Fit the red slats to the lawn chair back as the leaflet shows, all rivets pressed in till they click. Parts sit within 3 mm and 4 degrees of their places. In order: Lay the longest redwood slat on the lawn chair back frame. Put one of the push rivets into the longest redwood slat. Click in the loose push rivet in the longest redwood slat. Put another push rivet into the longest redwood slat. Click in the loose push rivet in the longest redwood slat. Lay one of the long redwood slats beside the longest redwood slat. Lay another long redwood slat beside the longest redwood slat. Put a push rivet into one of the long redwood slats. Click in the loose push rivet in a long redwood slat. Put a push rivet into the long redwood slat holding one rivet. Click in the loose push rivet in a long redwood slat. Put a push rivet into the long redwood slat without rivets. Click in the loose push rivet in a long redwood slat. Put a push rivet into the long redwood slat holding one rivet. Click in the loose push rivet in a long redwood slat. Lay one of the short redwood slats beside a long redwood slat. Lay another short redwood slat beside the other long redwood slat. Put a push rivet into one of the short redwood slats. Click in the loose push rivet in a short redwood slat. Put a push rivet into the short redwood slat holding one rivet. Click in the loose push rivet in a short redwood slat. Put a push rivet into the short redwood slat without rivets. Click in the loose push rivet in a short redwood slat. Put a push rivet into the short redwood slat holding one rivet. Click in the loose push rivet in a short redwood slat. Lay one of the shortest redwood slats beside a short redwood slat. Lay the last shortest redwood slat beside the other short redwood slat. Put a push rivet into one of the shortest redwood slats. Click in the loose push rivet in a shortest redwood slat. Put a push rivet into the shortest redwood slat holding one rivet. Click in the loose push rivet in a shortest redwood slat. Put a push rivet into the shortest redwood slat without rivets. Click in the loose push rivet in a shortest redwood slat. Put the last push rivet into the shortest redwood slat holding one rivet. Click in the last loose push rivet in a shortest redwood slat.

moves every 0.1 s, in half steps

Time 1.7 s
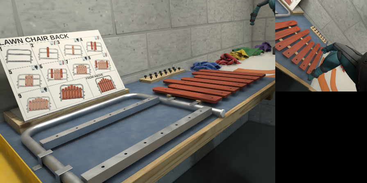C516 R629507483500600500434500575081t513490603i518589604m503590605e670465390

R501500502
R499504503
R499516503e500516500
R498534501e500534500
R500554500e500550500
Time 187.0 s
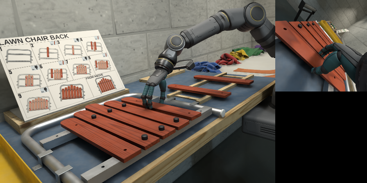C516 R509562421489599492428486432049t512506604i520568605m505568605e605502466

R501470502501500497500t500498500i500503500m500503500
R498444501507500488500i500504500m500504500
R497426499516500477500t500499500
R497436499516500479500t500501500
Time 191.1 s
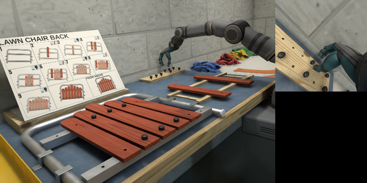C516 R538559583494600507433490574034t512516605i520563605m505563605e609516500

hold
R501504502
hold
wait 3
R497510499t500506500i500494500m500494500
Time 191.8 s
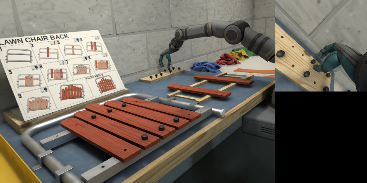C516 R538560583493600508433490574034t512516605i520563605m505563605e609516501

R494520496501500502500t500512500i500489500m500489500
R494530496t500512500i500488500m500488500
R496532500t500503499i500498499m500498499
R499524503t501507498i499496499m500496498
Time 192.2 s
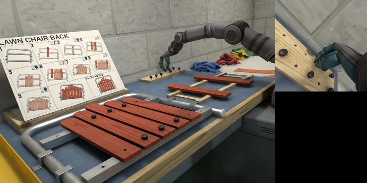C516 R537564583493599508433489574014t513526604i520553605m505553605e608516500

R499516503t500503500i500497500m500497500
R501506502t500503500i500497500m500497500
Rt500505498i500497499m500497499
Rt501509497i499497499m500496498
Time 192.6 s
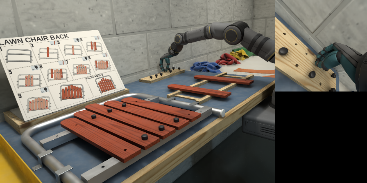C516 R537566583493599508433489574009t513529604i520550605m505551605e608517501

hold
Ri499496499m500495498
hold
hold
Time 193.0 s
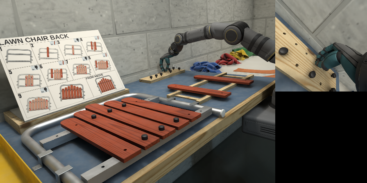C516 R537566583493599508433489574008t513529604i520550605m505550605e608517501

R500500500
R500490500
R500476500
R501456502
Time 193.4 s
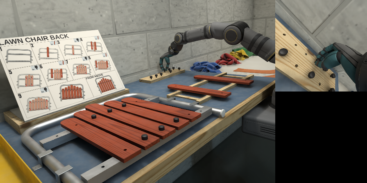C516 R537565583493599508433489574008t513529604i520550605m505550605e608517501

R501446502
R503456501
hold
hold
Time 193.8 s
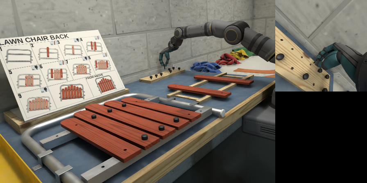C516 R537558583493599508433489574008t513529604i520550605m505550604e609517501

hold
R500498500
hold
R499492498
R500482496
R499468479
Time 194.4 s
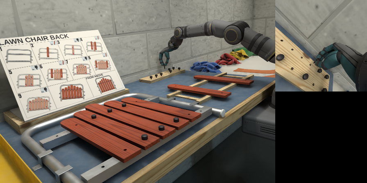C516 R537557583493599508433489574008t513529604i520550605m505550604e609517501

R499454452
R494454419500498500500
R489462385
R485476367500496500500
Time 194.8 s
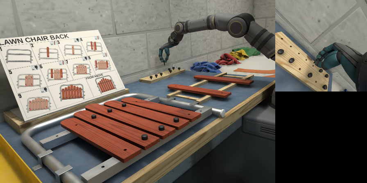C516 R536550572492599508433489573008t513529604i520550605m505550604e611507492

R482488356499494498500
R478494353499492498500
R474498353499492498500
R470500355497490499500
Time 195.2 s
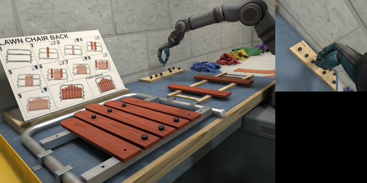C516 R532548549492599508430489571008t513529604i520550605m505550604e615497478

R466500356497490499500
R463500358497488499500
R461500359500486500500
R457500359500484500500
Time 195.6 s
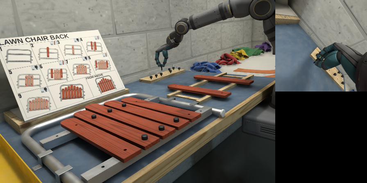C516 R526548525492599507426489566008t513529604i520550605m505550604e619493468

R455498360500484500500
R453498361499482498500
R453498361497482499500
R451500361498480501500
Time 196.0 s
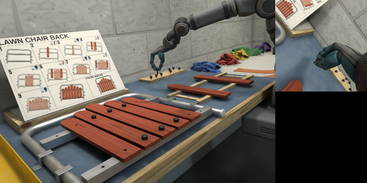C516 R519548503492599507420489559008t513529604i520550605m505550604e619492462

R449500362498478501500
R448500363500476500500
R448500363500476500500
R446498364500474500500
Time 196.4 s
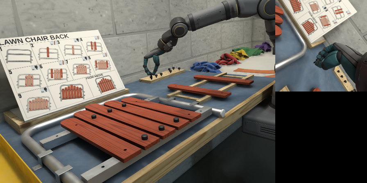C516 R510548480491599505413489549008t513529604i520550605m505550604e616494458

R446500364498472501500
R446500364498470501500
R446502364498470501500
R448506369500470500500
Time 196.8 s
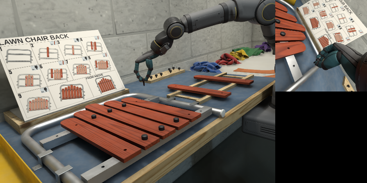C516 R501548457490599504407490534008t513529604i520550605m505550604e610499453

R454516382500472500500
R464522406498476501500
R475526439498484501500
R486522467
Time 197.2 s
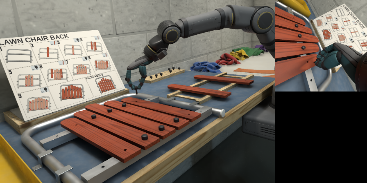C516 R495552440490600502403490521008t513529604i520550605m505550604e603505449

hold
R498504496
hold
hold
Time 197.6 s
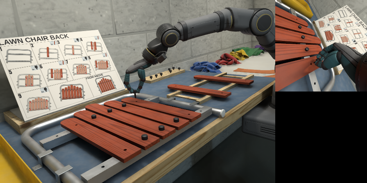C516 R494553438490599502402490520008t513529604i520550605m505550604e602506449

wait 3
R501500502
R502504499501498502500
R502510499
R502512499
R503514501
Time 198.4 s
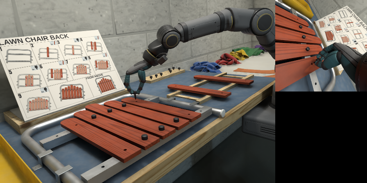C516 R494555438489599502402489519008t513529604i520550605m505550604e602506449

R503512501
R501512502
R501512502
R501512502
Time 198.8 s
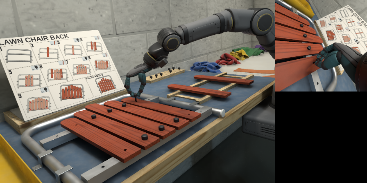C516 R494557438489599502402489519008t513529604i520550605m505550604e602506448

R504510503
R504508503t500509497i500497499
R504508503
R504510503
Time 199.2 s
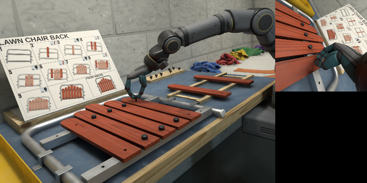C516 R494559438489599502402489519008t513529604i520550605m505550604e602506448

R504512503
hold
R501504502
hold
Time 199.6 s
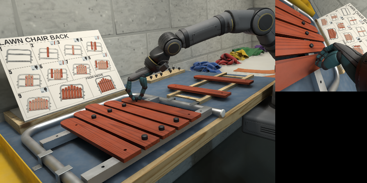C516 R494560438489599502402489519008t513529604i520550605m505550605e602506448

hold
hold
R501498502500502500500t500504499i500499500m500498499
R501498502499504498500t501500500i500499500m500499500
R501496502t500499500i500501500m500501500
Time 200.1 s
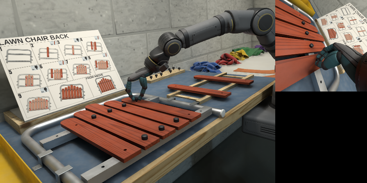C516 R494560438489599502402489519009t513529604i521550605m505551605e602506448

R499494503t500498500i500502500m500502500
R497488504498500487500t500498500i500503500m500503500
R496480502497500479500
R496482502495500480500i500502500
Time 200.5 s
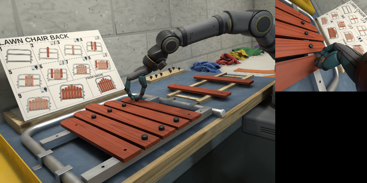C516 R494559438495600502402494521014t513526604i521553605m505553605e600508449

Rt500499500m500501500
Rt500498500i500501500m500501500
R501496502499500498500i500501500
hold
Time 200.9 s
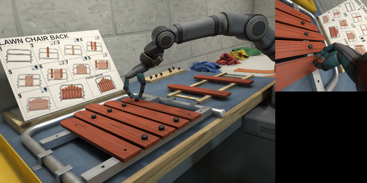C516 R494558438500600500402500521016t513525604i521554605m505554605e598510449

hold
Ri499501500
hold
R501500502t500504500i500496500m500496500
R502502504500498500500i500496500
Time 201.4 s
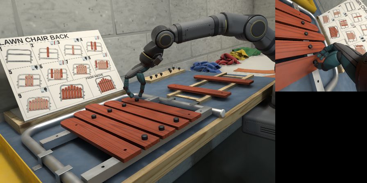C516 R494557438500600500402500521015t513526604i520553605m505553605e598511449

Ri500496500m500496500
R504504503t500503500i500495500m500495500
R503504501t500503500
R501508502i500495500m500495500
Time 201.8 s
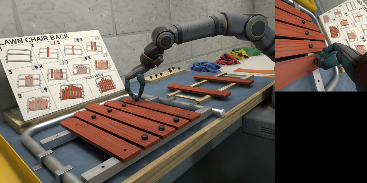C516 R494558438501600500402500520006t513529604i520548605m506548605e598510450

R501508502t499503500i500495500m500495500
R501510502t499503500i500495500m500495500
R501512502t500503501i500496500
R503516501500500500500t500503500
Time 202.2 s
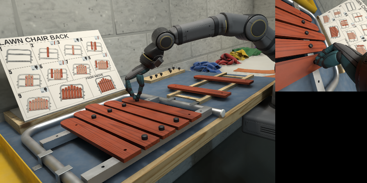C516 R494559438500600500402500520000t513532605i520543606m506544605e598510450

R503520501t500503500
R502524499t500504498i499498499m500498499
R502528499t501506498i499497499m499497499
R501498502499500498500
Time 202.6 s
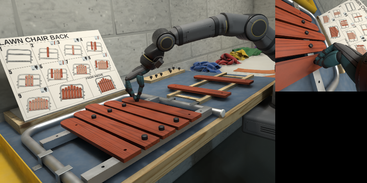C516 R494559438499600500402498520000t512532605i520541605m505544604e598510449

R503498501t501508497i499497499m499496499
Rt501509497
Rt501510496i499496498m500496498
hold
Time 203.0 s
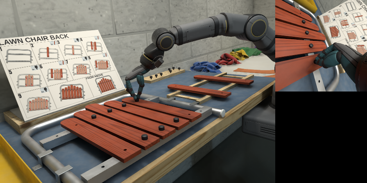C516 R494559438500600500402500520000t512533604i520542605m505541603e598510450

hold
R503492501t501506498i499497499m500499500
R503488501t501503499i499498499m500501501
R501486502
Rt501503499
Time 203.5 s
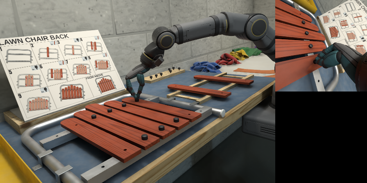C516 R494558438500600500402500520000t513534604i520541605m505542604e598510450

R501496502t501504499i499498499m500499499
Rt501505498i499497499m500498499
Rt501506498
Rt501507498i499496499m500497499
R502494504t501504498i499498499m500500499
R503482507t500495500i501508501m500508501
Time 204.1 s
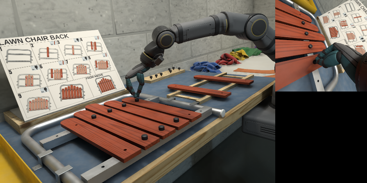C516 R494558438500600500402500520000t513535603i520541605m505542604e598510450

R509466522500504500500t500484501i501516501m500518501
R521452548501512502500t500481502i501517501m500515501
R534452579501520502500t500485501i500515499m500514500
R547460606502526504500i499509499m500507500
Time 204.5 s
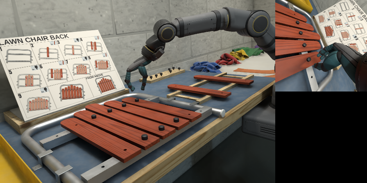C516 R497551444499600501403499525026t513519605i521558606m505558605e601506451

R555476624502530504500
R560488635502532504500
R562494639504532503500
R562498639504530503500
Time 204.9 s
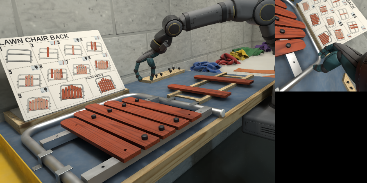C516 R506548464497600502409496541034t513516604i520563605m505562605e611498456

R563498641504528503500
R562500639501526502500
R562498639501526502500
R560498640501524502500
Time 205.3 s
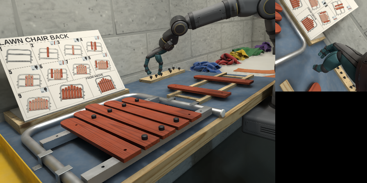C516 R514548484495600503415494552034t513516604i520563605m505562605e618493460

R559498640503524501500
R557500641503522501500
R556500640503520501500
R555500642502518504500
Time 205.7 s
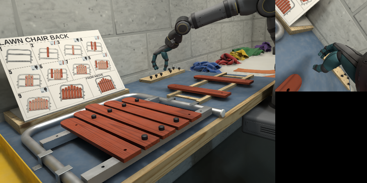C516 R524548507495600505423493563034t513516604i520563605m505562605e621492465

R552498641502518504500
R551498644502516504500
R549500643501516502500
R548500646501514502500
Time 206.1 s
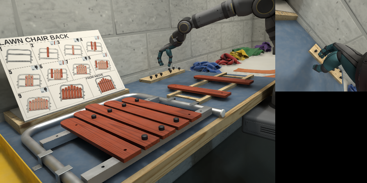C516 R533548532494600506430491571034t513516604i520563605m505562605e621492471

R543500646501512502500
R542500646503510501500
R537500646503510501500
R535500647501508502500
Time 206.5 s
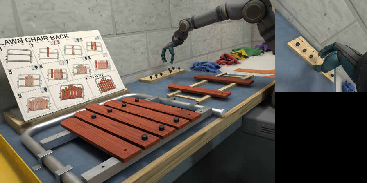C516 R540548556494600507435491575034t513516604i520563605m505562605e617497480

R531504647501508502500
R529512648
R525528635
R520548615501502502500
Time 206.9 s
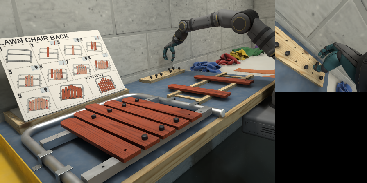C516 R544550579494600507437491577034t513516604i520563605m505562605e613507495

R514556584
R507554552
R503538525
hold
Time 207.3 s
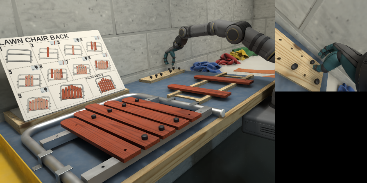C516 R546559590494600507438491578034t513516604i520563605m505562605e612517504

hold
hold
hold
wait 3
R497512499502500499500t500506500i500495500m500495500
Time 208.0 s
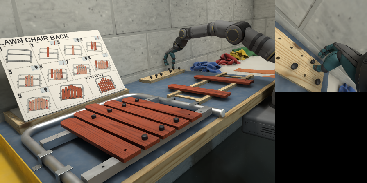C516 R546559591493599508438490578034t513516604i520563605m505562605e612517504

R494524496t500511500i500490500m500489500
R492534497502502499500t500512500i500489500m500488500
R496534500t500503500i500496500m500498500
R498526501t500504499i500498500m500499499
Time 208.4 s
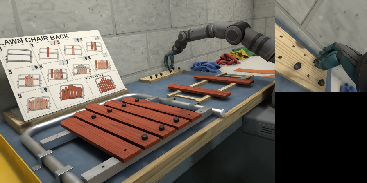C516 R545564590494599508438490578014t513526604i520553605m505552605e611517504

R501516502t500501500i500498500m500498500
Rt500500499i500499500m500499500
Rt500504499i500498499m500498499
R500500500t501509498i500496499m500496499
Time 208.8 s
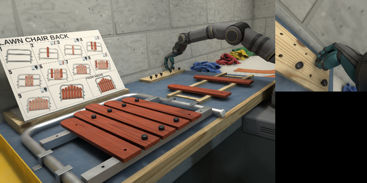C516 R545566591494599509439489578012t513527604i520552605m505552605e611518504

Rt501510498i499495499m500495499
Rm500496499
Ri499495499m500495498
Rt501509497
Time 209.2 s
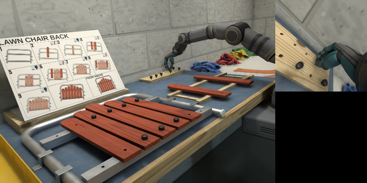C516 R545566590494599509439490578009t513529604i519551605m505550605e611518504

R501498502
R501488502
R501476502
R500456500
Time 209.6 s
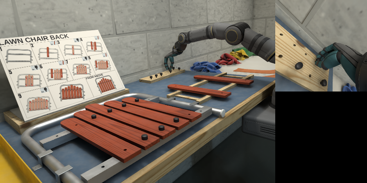C516 R545565591494599508439490578008t513529604i520550605m505550605e611518504

R502446499
R502456499
hold
hold
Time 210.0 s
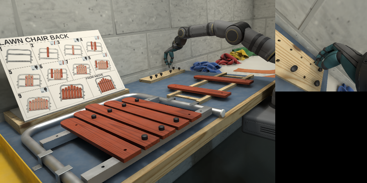C516 R545558590494599509439489578008t513530604i520551605m505550605e611517504

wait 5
R500500500
hold
hold
R498488496
R497476490
R496460469
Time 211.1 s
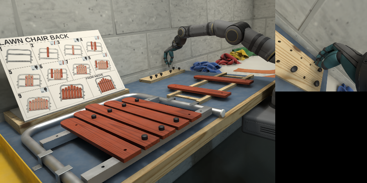C516 R544556590494599509439490578008t513530604i520551605m505550605e611517504

R494452441
R489454408500498500500
R485464381
R482480366
